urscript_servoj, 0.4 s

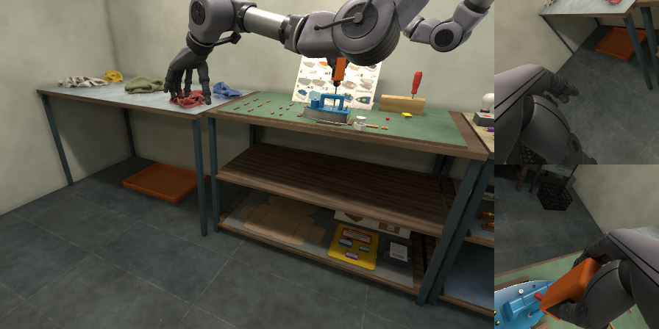R joints 24 15 90 44 -90 -48, 563 -285 1023, 1 0 -100, 59 81 0, 35, tips 15 22 124, 23 72 125, 5 73 125, -13 68 122, -32 67 109. L joints 21 21 80 23 -65 -4, 593 424 985, 0 0 -100, -100 0 0, 96, tips 15 12 123, 26 -105 124, 5 -106 125, -16 -106 122, -40 -102 103. Torso joints 611. Base. Camera -43 846 1141, 65 -63 -43, -70 -72 1
servoj([0.4254, 0.2691, 1.5728, 0.7735, -1.5689, -0.8291]) # right
rq_move(161) # right
set_thumb([0.015, 0.022, 0.124]) # right
set_index([0.023, 0.072, 0.125]) # right
set_middle([0.005, 0.073, 0.125]) # right
set_ring([-0.013, 0.068, 0.122]) # right
set_little([-0.032, 0.067, 0.109]) # right
servoj([0.3707, 0.3696, 1.3999, 0.3931, -1.1370, -0.0673]) # left
rq_move(0) # left
set_thumb([0.015, 0.012, 0.123]) # left
set_index([0.026, -0.105, 0.124]) # left
set_middle([0.005, -0.106, 0.125]) # left
set_ring([-0.016, -0.106, 0.122]) # left
set_little([-0.040, -0.102, 0.103]) # left
set_torso([0.611])
set_base([0.000, 0.000, 0.0000])

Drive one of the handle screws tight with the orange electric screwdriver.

servoj([0.4149, 0.2671, 1.5668, 0.7722, -1.5603, -0.8337]) # right
rq_move(199) # right
set_thumb([0.021, 0.064, 0.106]) # right
set_index([0.021, 0.048, 0.117]) # right
set_middle([0.005, 0.058, 0.121]) # right
set_ring([-0.013, 0.064, 0.121]) # right
servoj([0.3685, 0.3722, 1.4042, 0.3945, -1.1394, -0.0661]) # left
